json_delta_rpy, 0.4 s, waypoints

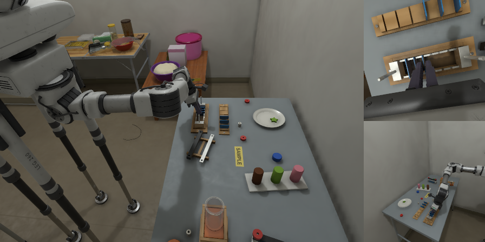R 591 416 42, 34 6 -94, 21 -98 1, 8. Base. Camera 859 -423 736, -31 69 -65, 94 34 -9

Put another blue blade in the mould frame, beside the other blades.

{"arm": {"position": {"x": 31.6, "y": 0.7, "z": 40.0}, "rotation": {"roll": -0.4, "pitch": -0.3, "yaw": 0.3}, "grip": 0.15}, "base": {"forward": 0.3, "left": 0.5, "turn_left": 0.0}}
